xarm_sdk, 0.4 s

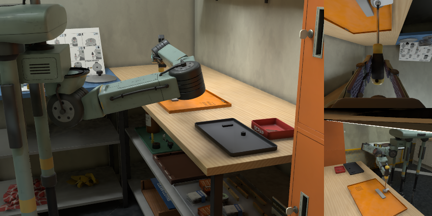R 548 541 185, 4 95 -30, -100 4 0, 32. Base. Camera 407 -1175 482, 8 95 -29, 100 -9 -2
arm.set_servo_cartesian([548.3, 540.6, 184.9, -179.0, 72.6, -91.5])
arm.set_gripper_position(227)
base.move(0.0, 0.0, 0.0)

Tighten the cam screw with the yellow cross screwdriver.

arm.set_servo_cartesian([546.0, 541.1, 179.0, -180.4, 71.6, -109.2])
arm.set_gripper_position(9)
